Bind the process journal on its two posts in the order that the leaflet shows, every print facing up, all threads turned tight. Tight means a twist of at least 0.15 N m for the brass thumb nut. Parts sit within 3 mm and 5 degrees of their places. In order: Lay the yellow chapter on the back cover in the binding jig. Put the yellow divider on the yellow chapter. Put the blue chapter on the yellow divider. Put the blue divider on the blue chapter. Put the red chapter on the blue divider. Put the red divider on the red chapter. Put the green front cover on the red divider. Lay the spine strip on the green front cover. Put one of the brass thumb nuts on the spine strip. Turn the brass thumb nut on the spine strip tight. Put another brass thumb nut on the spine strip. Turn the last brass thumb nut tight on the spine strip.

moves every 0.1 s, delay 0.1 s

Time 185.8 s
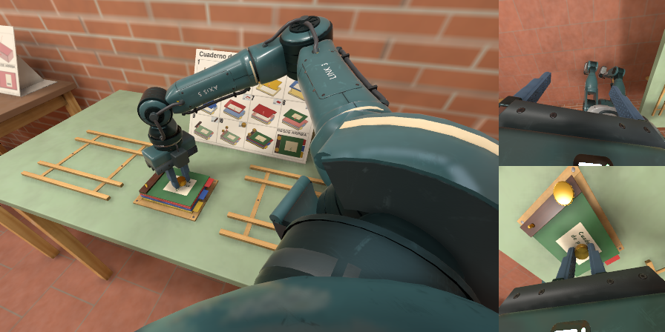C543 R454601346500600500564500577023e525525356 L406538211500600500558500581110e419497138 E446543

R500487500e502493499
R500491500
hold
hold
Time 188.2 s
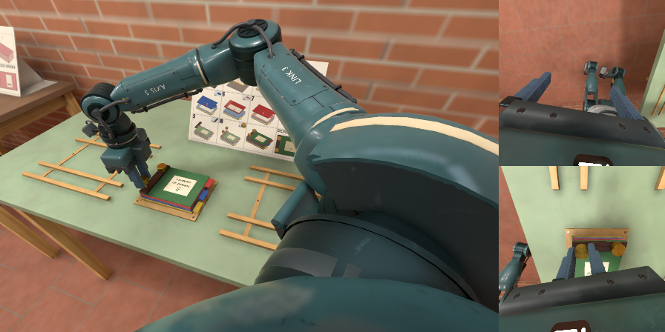C543 R431602343500600500505500600023e503527351 L406538211500600500558500581110e419497138 E446543

Re502502501
hold
hold
R500500500
R500501500
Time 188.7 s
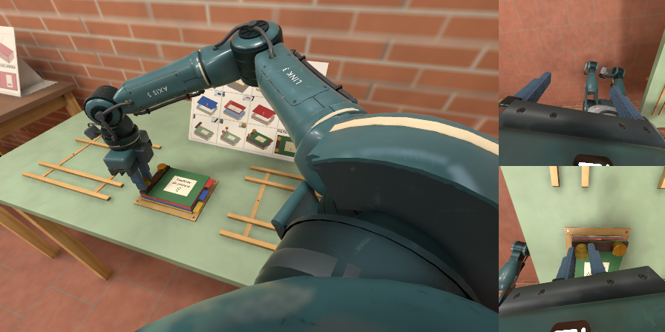C543 R431603343500600500504500600023e503527351 L406538211500600500558500581110e419497138 E446543

R501502500
R501502501
R500502501
R499502501
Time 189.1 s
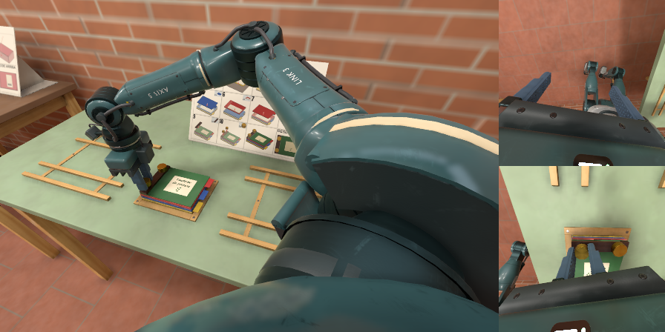C543 R431603344500600500504500600023e503528351 L406538211500600500558500581110e419497138 E446543

R499502500
R499501499
R500500498
hold
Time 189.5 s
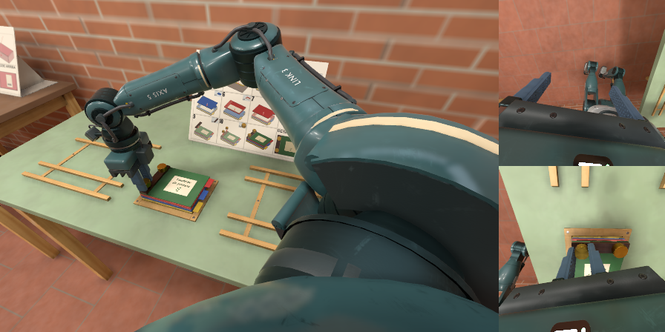C543 R431604343500600500504500600023e503528351 L406538211500600500558500581110e419497138 E446543

R501500500
R502500500
R501501500
R500501500
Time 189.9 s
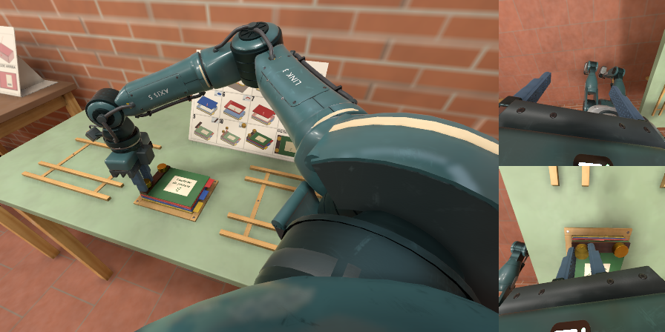C543 R432604343500600500504500600023e503528351 L406538211500600500558500581110e419497138 E446543

R499501500
hold
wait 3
R500501501
R500503501
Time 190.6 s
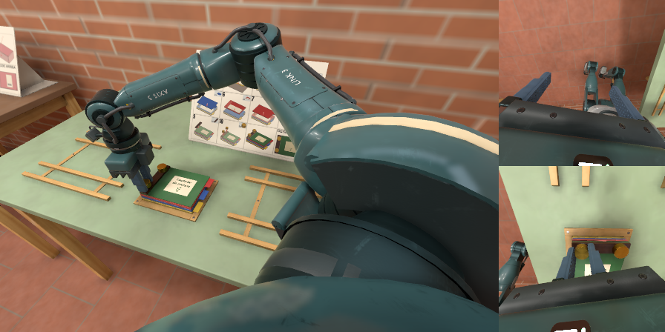C543 R431604343500600500504500600023e503528351 L406538211500600500558500581110e419497138 E446543

R500503500
R500502500
hold
hold
R500502500500515500500
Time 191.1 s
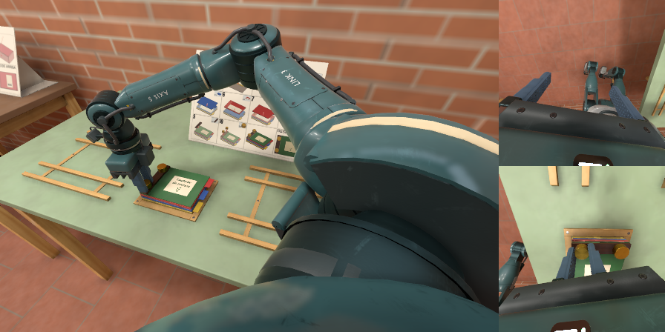C543 R431605343500600500504500600023e503529351 L406538211500600500558500581110e419497138 E446543

R500502500500531500500
R500502500500545500500e500496499
R500502500500555500500
R500502500501558500500
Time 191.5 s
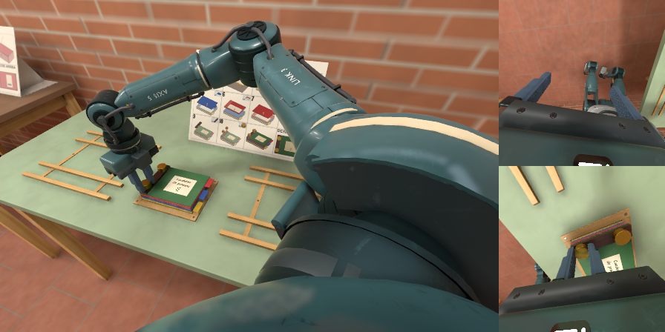C543 R431604343500600500571500571023e502527351 L406538211500600500558500581110e419497138 E446543

R500502500501559500500e498494498
R500502500500559500500
R500502500500560500500
R500502500500559500500e497494498
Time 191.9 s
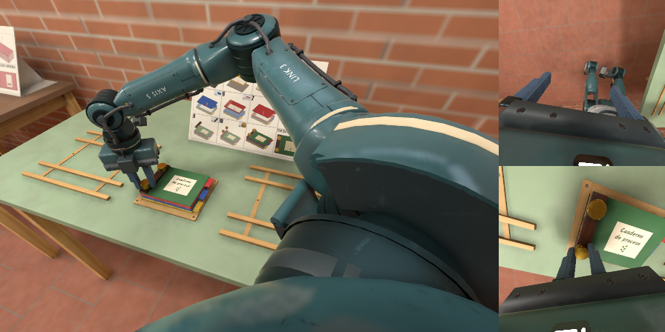C543 R431604343500600500600500501023e502525350 L406538211500600500558500581110e419497138 E446543

R500502500500559500500
R500502500500560500500
R500502500500560500500e497493497
R500502500500559500500e498496498
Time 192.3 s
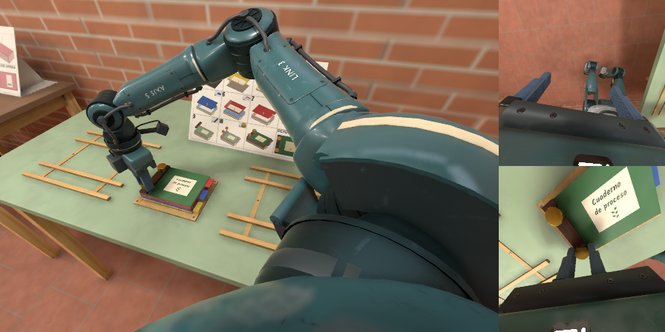C543 R431604343500600500564500423023e501522349 L406538211500600500558500581110e419497138 E446543

R500502500500559500500e502502501
R500502500500559500500
R500502500500560500500
R500502500500560500500e501503501
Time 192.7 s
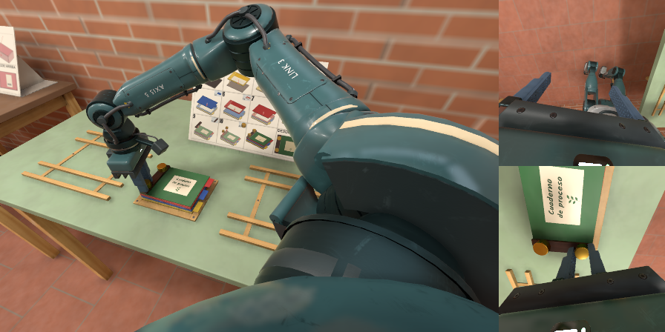C543 R431605343500600500480500402023e501522349 L406538211500600500558500581110e419497138 E446543

R500502500500559500500
R500502500500559500500
R500502500500560500500
R500501500500560500500e500503501
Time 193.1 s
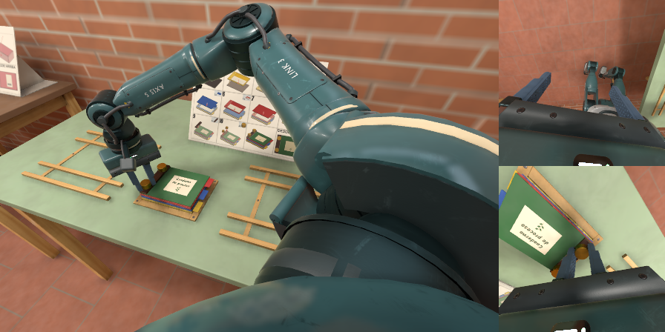C543 R431605343499600500412500453023e501521349 L406538211500600500558500581110e419497138 E446543

R500501500500559500500
R500501500500559500500
R500501500500559500500e499501500
R500501500500559500500
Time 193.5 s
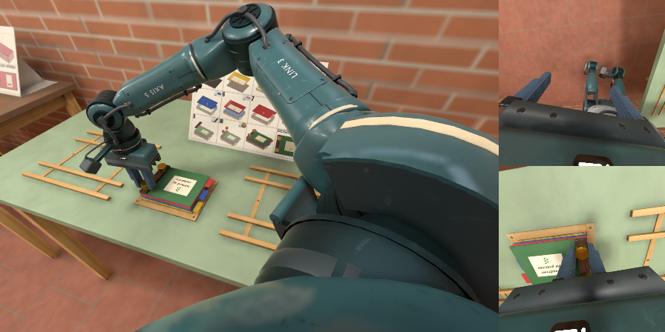C543 R431605343500600500413500549023e501522349 L406538211500600500558500581110e419497138 E446543

R500501500500558500500
R500501500500549500500
R500501500500537500500
R500501500500521500500
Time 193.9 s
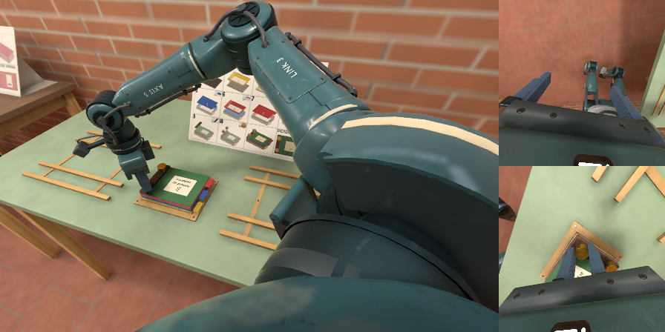C543 R431605343500600500458500591023e500521349 L406538211500600500558500581110e419497138 E446543

hold
R500501500500501500500
hold
R500501500500500500510
R500501500500500500508
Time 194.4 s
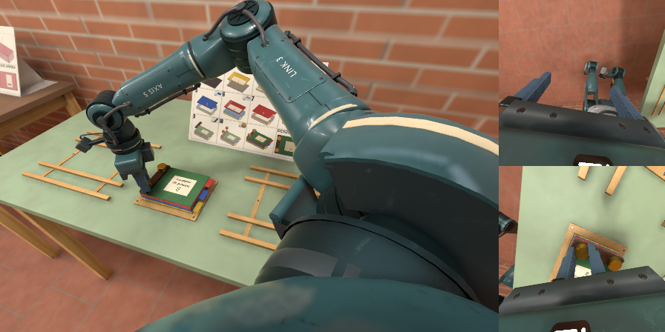C543 R431605343500600500464500593023e500521349 L406538211500600500558500581110e419497138 E446543

hold
hold
R500500500500497500500
R500500500500485500500
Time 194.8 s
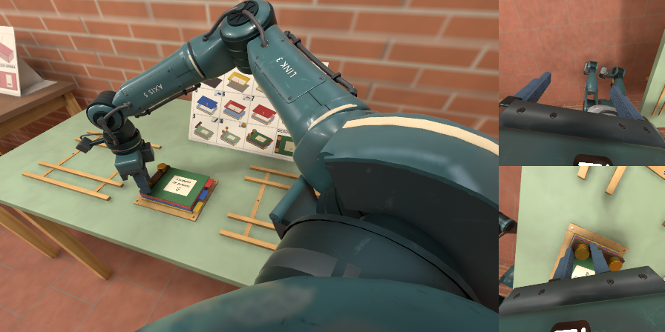C543 R431605343500600500464500593031e500521349 L406538211500600500558500581110e419497138 E446543

R500500500500470500500
R500500500500456500500
R500499500500446500500
R500499500500442500500
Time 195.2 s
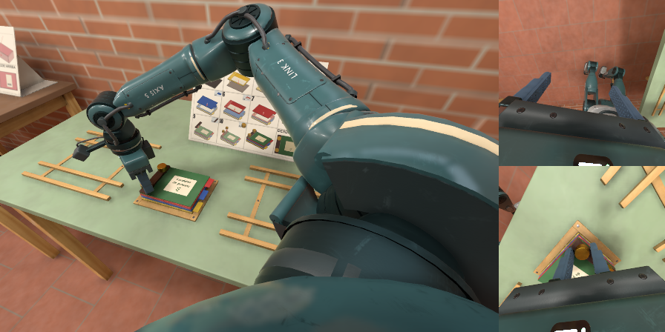C543 R431605343500600500422500563031e501523350 L406538211500600500558500581110e419497138 E446543

R500500500500441500500
R500500500500441500500
R500500500500442500500
R500499500500441500500e502503501
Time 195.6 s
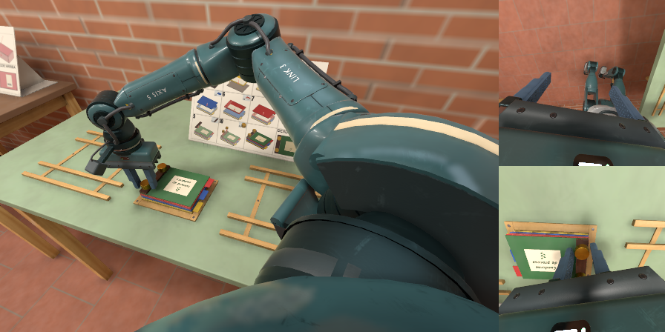C543 R431605343500600500402500479031e502526351 L406538211500600500558500581110e419497138 E446543

R500500500500441500500
R500500500500441500500
R500500500500442500500
R500499500500442500500e499500500
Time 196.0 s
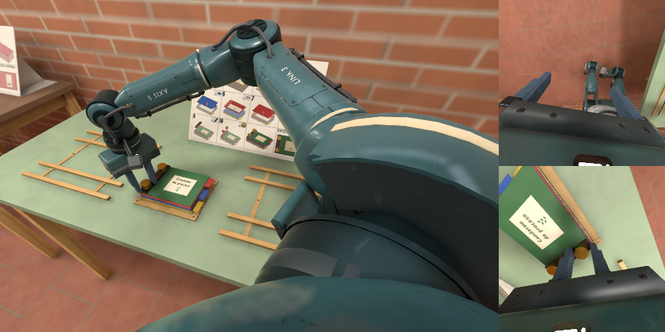C543 R431604343500600500455500411031e503528351 L406538211500600500558500581110e419497138 E446543

R500499500500441500500
R500500500500441500500
R501500500500441500500
R500500500500441500500
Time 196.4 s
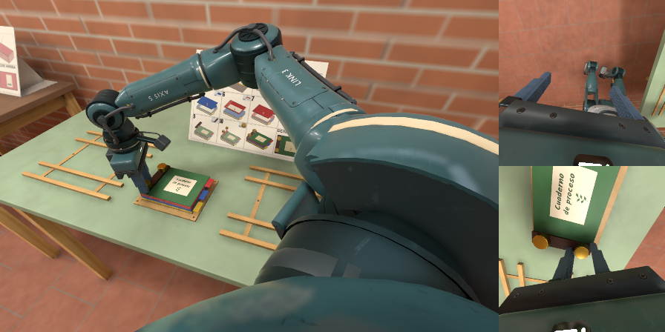C543 R431604343500600500550500413031e503529352 L406538211500600500558500581110e419497138 E446543

R500500500500441500500
R500500500500442500500e500500500
R500500500500442499500
R499499500500441499500
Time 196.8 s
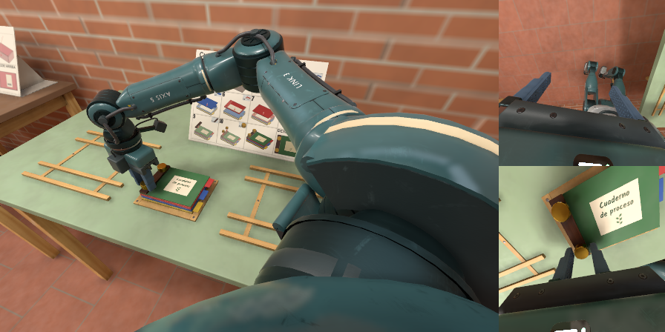C543 R431604343500600500599500484031e504530352 L406538211500600500558500581110e419497138 E446543

R500499500500441500500
R500499500500441500500
R500499500500441500500
R500500500500441500500e499501500
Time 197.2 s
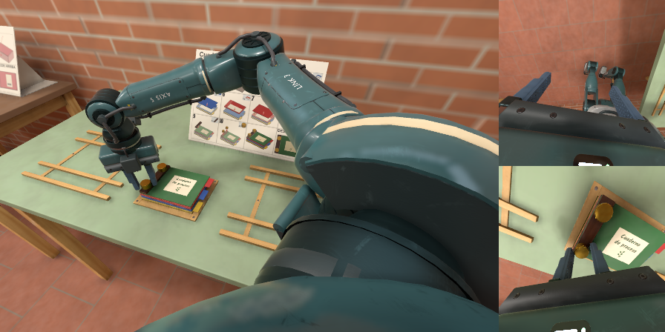C543 R431604343500600501581500559031e504532352 L406538211500600500558500581110e419497138 E446543

R500500500500443500500
R500500500500452500500
R500500500500462499485
R500500500500479499500
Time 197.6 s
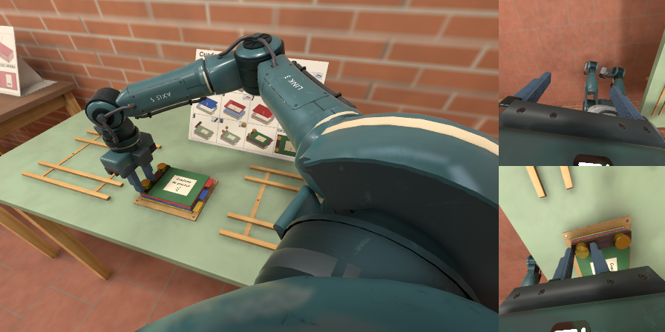C543 R431604343499600500516500599031e504533352 L406538211500600500558500581110e419497138 E446543

R500500500500493500500
hold
R500500500500503500500
R500500500500515500500
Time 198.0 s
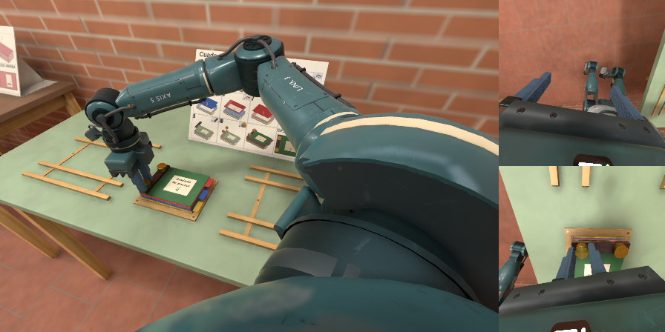C543 R431604343500600500504500600024e504533352 L406538211500600500558500581110e419497138 E446543

R500501500500530500490
R500501500500544500500e498495499
R500501500500554500500
R500501500500558500500
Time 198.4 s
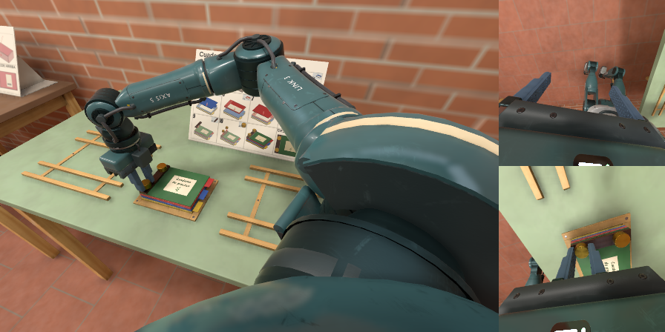C543 R431604343500600500553500585024e504532352 L406538211500600500558500581110e419497138 E446543

R500501500500559500500
R500501500500559500500
R500501500500558500500e499495499
R500501500500559500500
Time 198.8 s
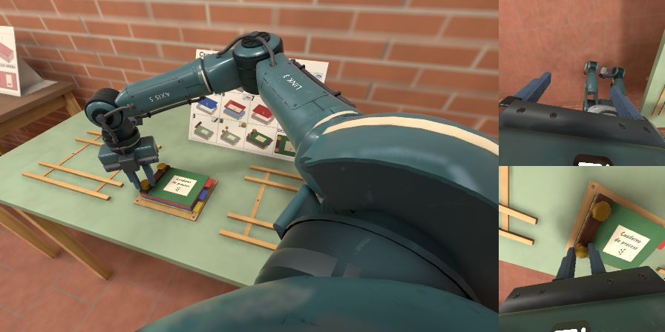C543 R431604343500600500599500512024e503531352 L406538211500600500558500581110e419497138 E446543

R500501500501559500500
R500501500501559500500
R500501500500559500500
R500501500500559500500e499495499
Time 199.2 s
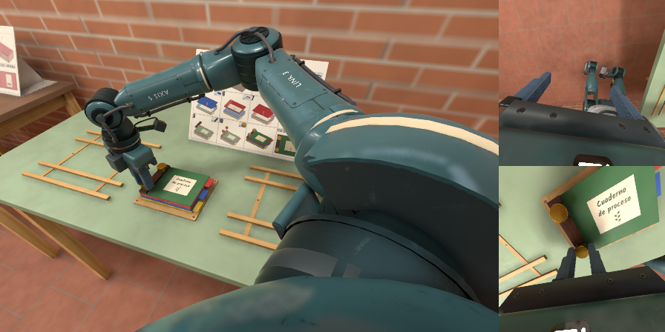C543 R431604343500600500564500423024e503530352 L406538211500600500558500581110e419497138 E446543

R500501500500559500500
R500501500501559500500
R500501500501559500500
R501501500500559500500
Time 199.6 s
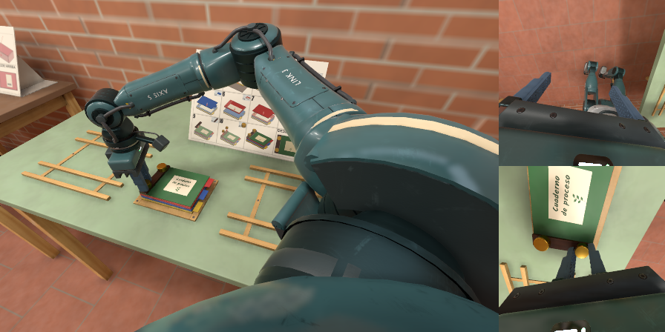C543 R431604343500600500491500400024e503528351 L406538211500600500558500581110e419497138 E446543

R501501500500559500500e499495499
R500501500501558500500
R500501500500558500500
R500501500500559500500e498494498
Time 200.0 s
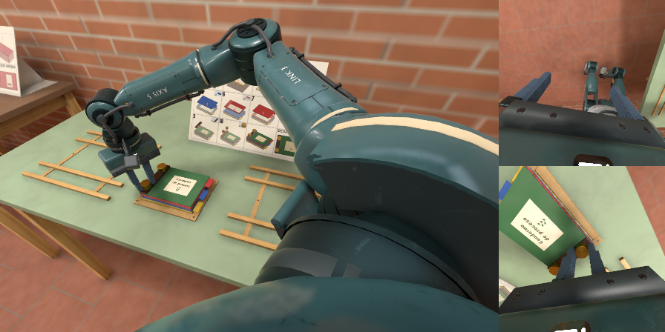C543 R431604343500600500417500444024e502526351 L406538211500600500558500581110e419497138 E446543

R500501500500559500500
R500501500500559500500
R500501500500559500500
R500501500500559500500
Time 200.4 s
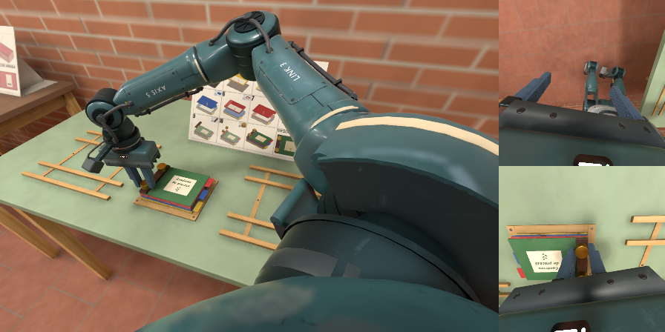C543 R431604343500600500404500529024e502524350 L406538211500600500558500581110e419497138 E446543

R500501500500557500500e497492497
R500501501500548500500
R500501501500537500500
R500501501500521500500
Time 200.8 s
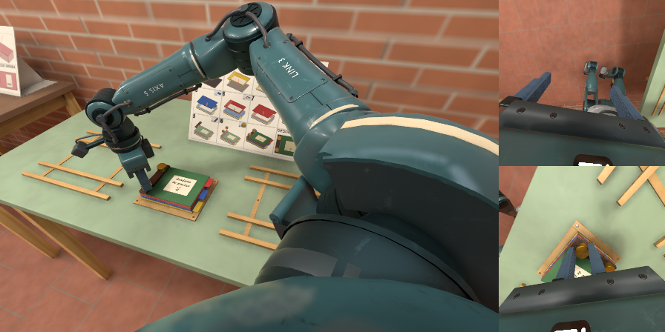C543 R431604343500600500458500591024e501521349 L406538211500600500558500581110e419497138 E446543

hold
R500501500500501500500
hold
hold
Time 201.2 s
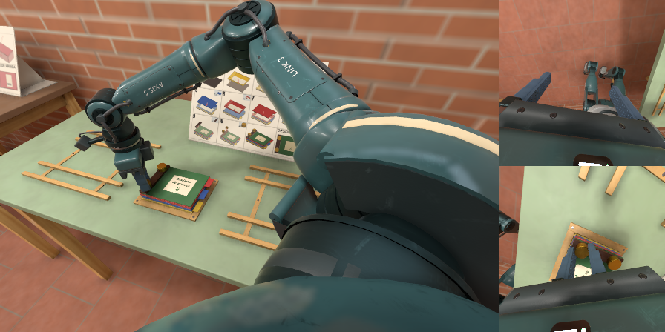C543 R431604343500600500464500593024e501521349 L406538211500600500558500581110e419497138 E446543

R500501501500500500510
R500501501500500500508
hold
R500500500500499500500
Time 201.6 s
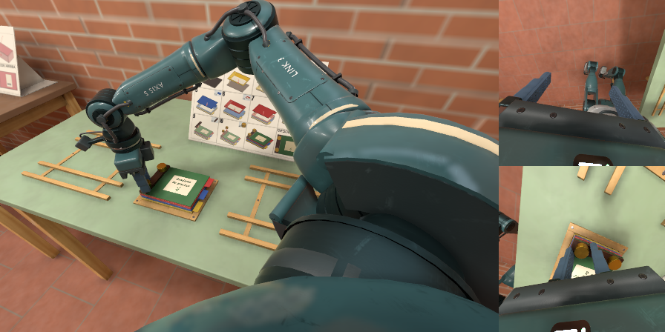C543 R431604343500600500465500593032e501521349 L406538211500600500558500581110e419497138 E446543

R500499499500497500500
R500500500500485500500
R500500500500470500500
R500500500500456500500
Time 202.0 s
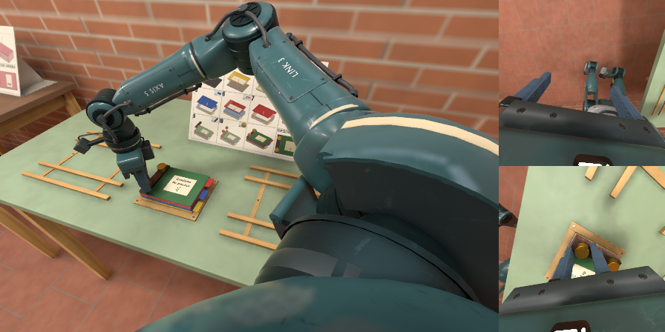C543 R431604343500600500444500583032e501522349 L406538211500600500558500581110e419497138 E446543

R500499500500446500500
R500500500500442500500
R500500500500442500500e501503501
R500500500500441500500
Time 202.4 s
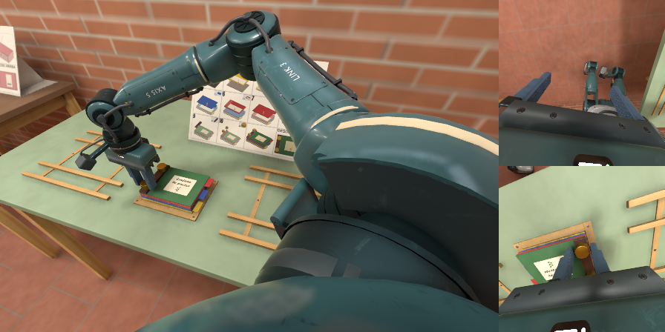C543 R431604343500600500401500513032e502524350 L406538211500600500558500581110e419497138 E446543

R500500500500441500500
R500500500500441500500
R499500500500442500500
R500500500500442500500e502502501
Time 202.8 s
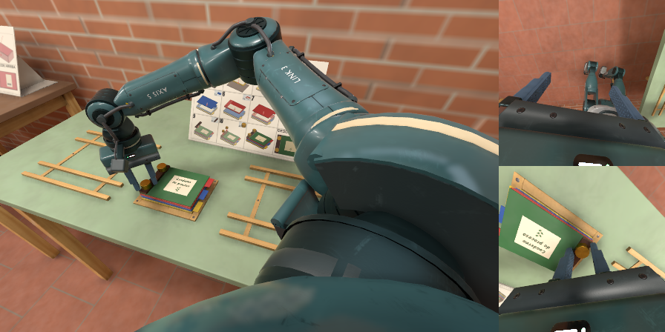C543 R431604343500600500428500431032e503527351 L406538211500600500558500581110e419497138 E446543

R500500500500441500500
R500500500500441500500
R500500500500441500500
R500500500500441500500
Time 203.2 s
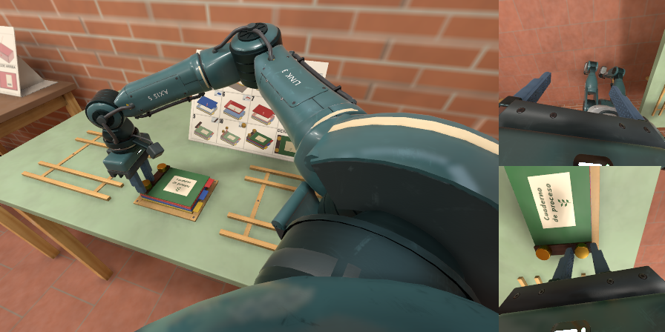C543 R431604343500600500508500400032e503529351 L406538211500600500558500581110e419497138 E446543

R500500500500441500500e500500500
R500500500499441500500
R500499500500441500500
R500500500500441500500
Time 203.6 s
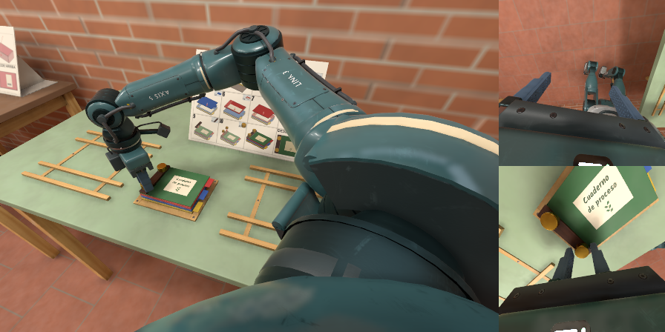C543 R431604343500600500583501444032e504530352 L406538211500600500558500581110e419497138 E446543

R500500500500441500500
R500501500500441499500
R500500500500442499500e500502500
R500500500500442500500
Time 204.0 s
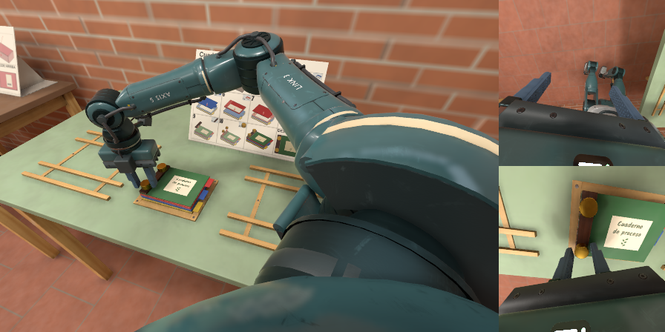C543 R431604343500600500596500529032e504532352 L406538211500600500558500581110e419497138 E446543

R500500500500441500500
R500500500500441500500e500500500
R500500500500443500500
R500500500500451500500
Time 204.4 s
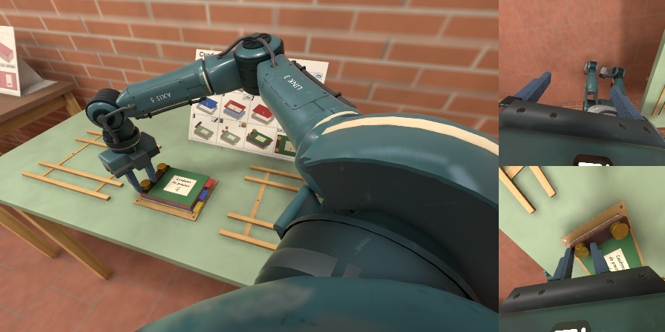C543 R431604343499600500539500592032e504532352 L406538211500600500558500581110e419497138 E446543

R500500500500462499485
R500500500500479499500
hold
hold
